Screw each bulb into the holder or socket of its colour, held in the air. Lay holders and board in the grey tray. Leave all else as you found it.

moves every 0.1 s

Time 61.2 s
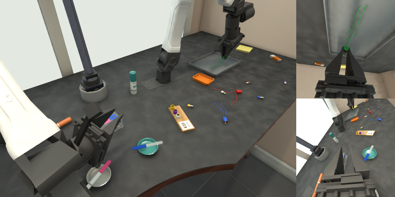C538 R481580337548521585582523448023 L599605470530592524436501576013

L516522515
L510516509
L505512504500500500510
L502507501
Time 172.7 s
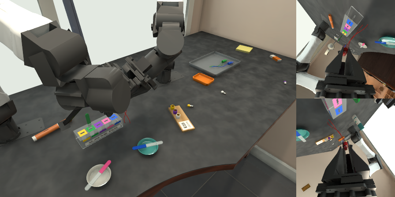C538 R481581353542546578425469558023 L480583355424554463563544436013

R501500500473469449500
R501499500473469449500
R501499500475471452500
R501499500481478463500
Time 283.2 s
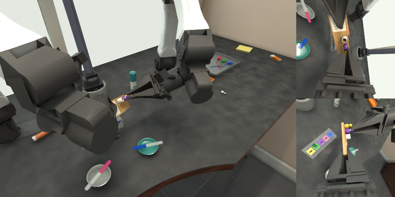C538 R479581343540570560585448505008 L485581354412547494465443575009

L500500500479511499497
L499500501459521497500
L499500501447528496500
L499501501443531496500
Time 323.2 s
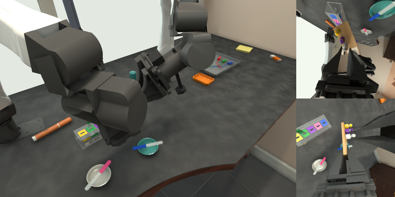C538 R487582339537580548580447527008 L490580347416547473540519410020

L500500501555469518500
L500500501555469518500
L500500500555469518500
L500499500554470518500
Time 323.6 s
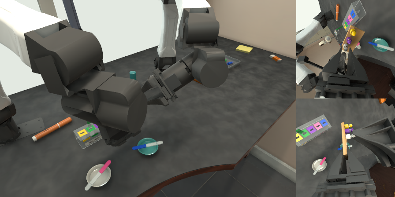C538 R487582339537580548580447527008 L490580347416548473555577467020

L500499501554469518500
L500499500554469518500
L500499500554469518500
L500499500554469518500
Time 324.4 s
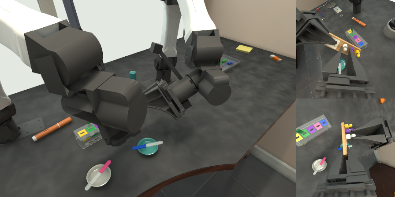C538 R487582339536580548580447527008 L490580347416547472487532594020

L500499500551471517500
L500500499537478513500
L501500499523486508487
hold
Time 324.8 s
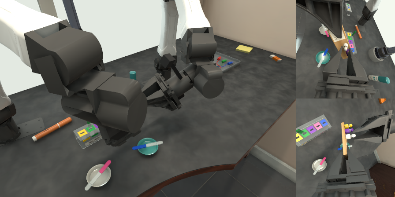C538 R487582339536580548580447527008 L490580347416547472458479588010

hold
L500499500501500501500
L500499500497502500500
L499500500481511494497
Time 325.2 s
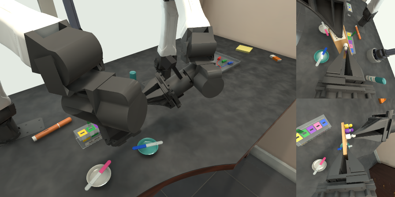C538 R487582339537580548580447527008 L491580347416547472458477588009

L498500501462522487500
L499500501449529483500
L500500501446531483500
L499500501445532482500
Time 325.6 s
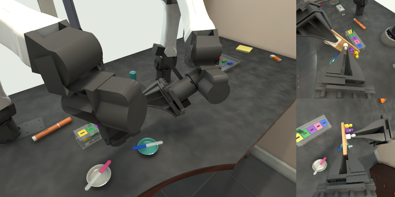C538 R487582339536580548580447527008 L490580347417548472490536593008

L499500500445532482500
L499500500445531482500
L499500500446531483500
L499500500446531482500
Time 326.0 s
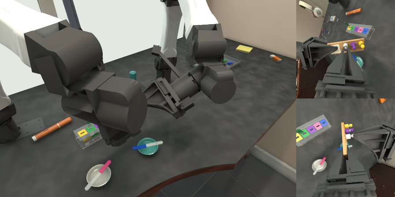C538 R487581339537580548580447527008 L490580347417548472534584542008

L499500500445532482500
L500500500444532482500
L500500499444532482500
L500500499445531481500
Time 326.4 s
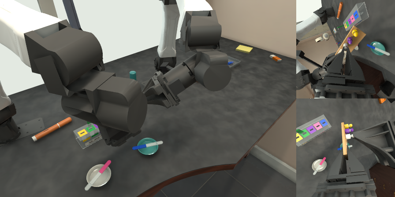C538 R487581339537580548580447527008 L490580347416547473554574460008

L500500499445531481500
L500500500444531482500
L500500499444532482500
L500500499445531481500
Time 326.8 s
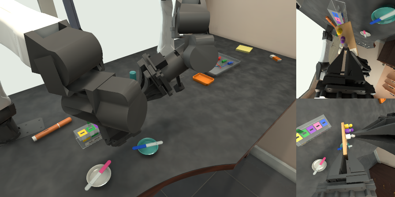C538 R487581339537580548580447527008 L490580347416547473536512408008

L500499499444531481500
L500499500444531481500
L500499500447529483500
L500500500465519488500
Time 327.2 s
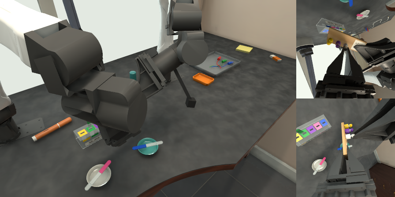C538 R487582339537580548580447527008 L490580347416547472494441419008

L499500500484509494500
hold
L500500500499501500500
hold
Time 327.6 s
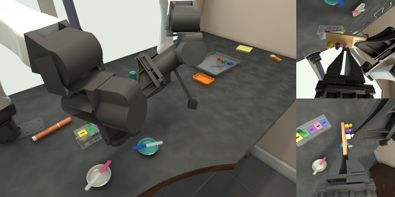C538 R487582339536580548580447527008 L490580347416547472485431429008

hold
L499500501500500500512
hold
L500500500
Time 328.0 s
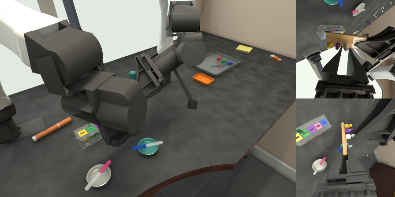C538 R487582339536580548580447527008 L490580347416547472485431429020

hold
L500500500503498501500
L500500500519489507500
L500501500538479513500
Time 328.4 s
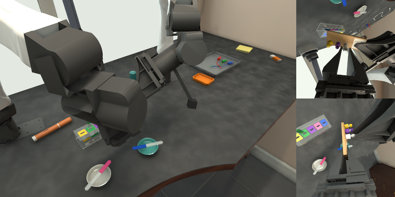C538 R487582339536580548580447527008 L490580347416547472494442419020

L500501500550472517500
L500500501555470518500
L499500501555470518500
L499500501554470518500
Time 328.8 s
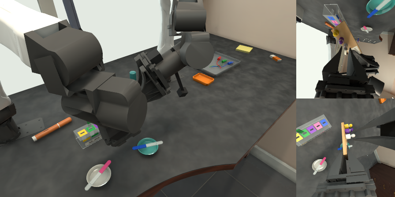C538 R487582339536580548580447527008 L490580347416547473536510407020

L499500501555469518500
L499500501555469518500
L500500501555470518500
L500500501554470518500
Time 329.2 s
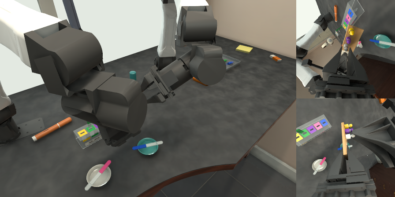C538 R487582339536580548580447527008 L490580347416548473555572458020

L500500500554469518500
L500499500555469518500
L500499500554469518500
L500499500554469519500
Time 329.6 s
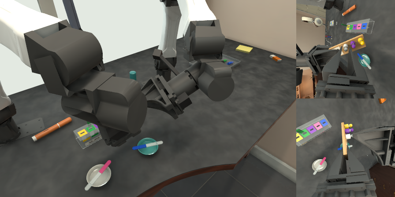C538 R487582339536580548580447527008 L490580347417548473537585537020

L500499500554469519500
L501499499554469518500
L501499499554469518500
L500499500554469518500
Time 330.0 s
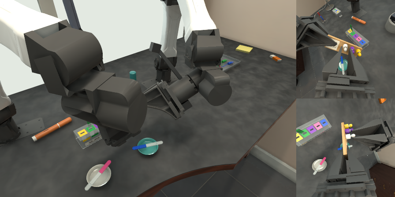C538 R487582339536580548580447527008 L490580347416548472493541591020

L500500500553470518500
L500500500551471518500
L501500499538478513500
L501500499523487508487
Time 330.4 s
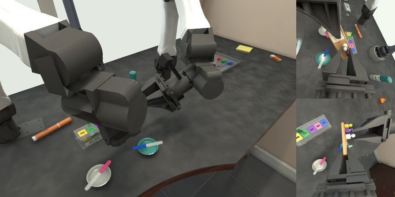C538 R487582339536580548580447527008 L490580347416547473460481590020

L501500500510494503500
hold
hold
L500500500497502499497
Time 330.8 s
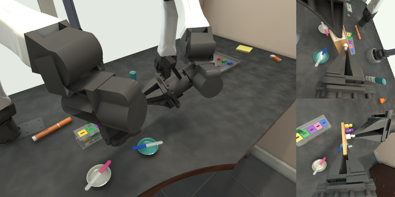C538 R487581339537580548580447527008 L490580347416547472457476587008

L500500500480511494500
L499500500461522487500
L499500500449529483500
L499500500446531482500
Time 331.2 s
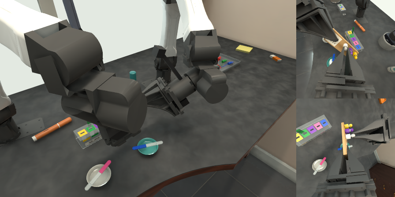C538 R487582339536580548580447527008 L490580347417548473484527595008

L500500500445531482500
L500499500445531483500
L500499500444532482500
L499499499445532482500
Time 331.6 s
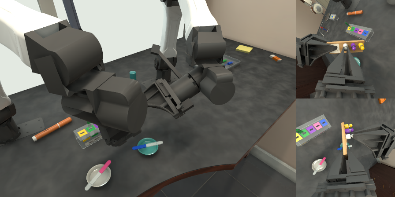C538 R487581339537580548580447527008 L490580347417548472530581550008

L499499499445532483500
L499499500445532483500
L499499500444532483500
L499500499444532482500
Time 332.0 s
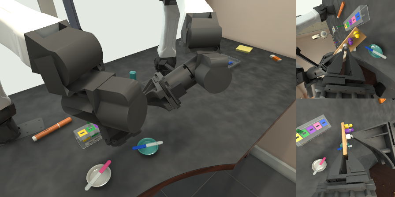C538 R487581339537580548580447527008 L490581347416548473554578470008

L499499499445531482500
L500499500445531482500
L500499500444532482500
L499500499444532482500
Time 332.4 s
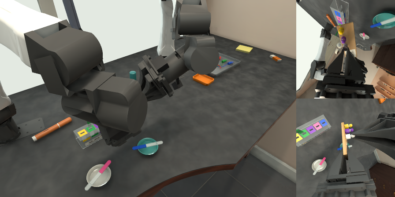C538 R487581339537580548580447527008 L490580347416547473541520411008

L499500499444531482500
L500499499444531482500
L500498499444532481500
L499498500447530482500
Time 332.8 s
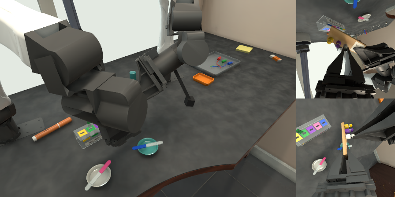C538 R487582339537580548580447527008 L490580347416547472499449414009

L499499500464520488500
L499499500482510495500
hold
hold
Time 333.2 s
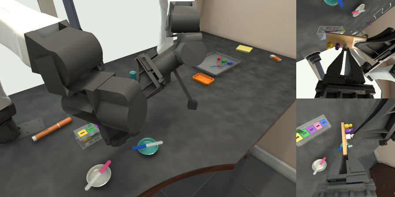C538 R487582339537580548580447527008 L490580346416547472485431429008

L499499501499501500512
hold
hold
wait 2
L502497502502499501500
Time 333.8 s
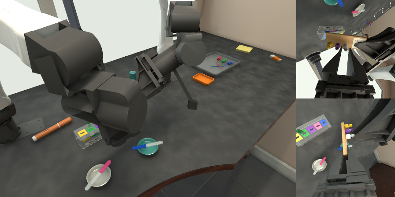C538 R487582339537580548580447527008 L490580346416547472485431429020

L506495503505498502500
L508494503507497503500
L509494503507496503500
L506496502505497502500
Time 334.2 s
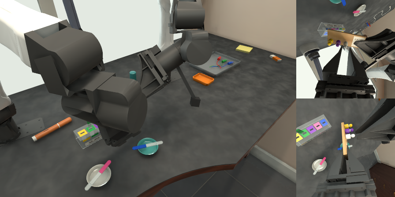C538 R487582339537580548580447527008 L493578348416547472490436424020

L503498501
hold
hold
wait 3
R515500502494502494500 L506496502503499501500
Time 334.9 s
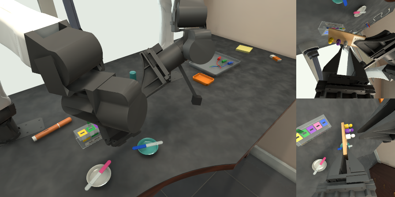C538 R487582339537580548580447527008 L494578348416547472491438422020

R530499504488504487500 L513494504507496502500
R539498505486506483500 L521496504516489504500
R537496506488506483500 L525501504525482505540
R525496505492504488500 L525504503532476507540
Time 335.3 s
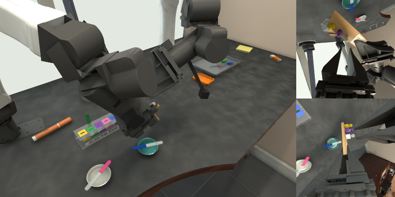C538 R501581341555577531571437532008 L501577349419550470507458409033

R512497503 L523506502535474508540
L521506502535474509524
L520506502534474509500
L520506503534473509500
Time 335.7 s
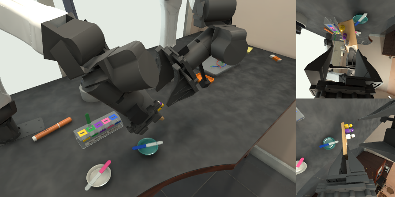C538 R502581341557577529569436533008 L509579350423555467542503409068

L518507502533473509500
L510508500526479508500
L502509498517486506500
L499506498509493503500
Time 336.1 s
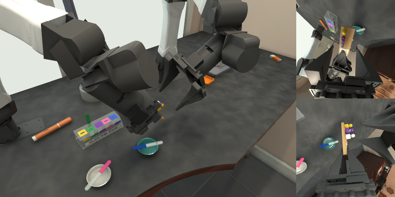C538 R502581341557577529569436533008 L512582350426558466560533427068

hold
hold
L500501499
hold
hold
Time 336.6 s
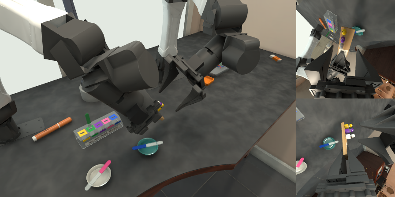C538 R502581341557577529569436533008 L512582350427559466561535429068

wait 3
L496504498
L490508496
L484513494500499500500
L481515493
